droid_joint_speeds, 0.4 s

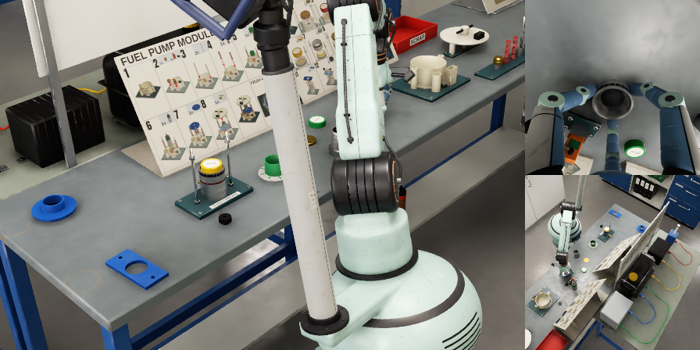R joints 56 27 91 11 56 -152, 294 -436 19, 0 -1 -100, -1 100 -1, 55, tips 0 -35 147, 31 18 147, -31 18 147. Torso joints 144. Base. Camera -821 972 910, 64 -57 -51, -69 -72 -5

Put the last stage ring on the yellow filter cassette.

[0.01, -0.05, -0.04, -0.01, 0.09, 0.01, 0.73, 0.000, 0.013, -0.007, -0.020, -0.012, -0.009, 0.019, -0.011, -0.009, 0.000, 0.000, 0.000, 0.000]
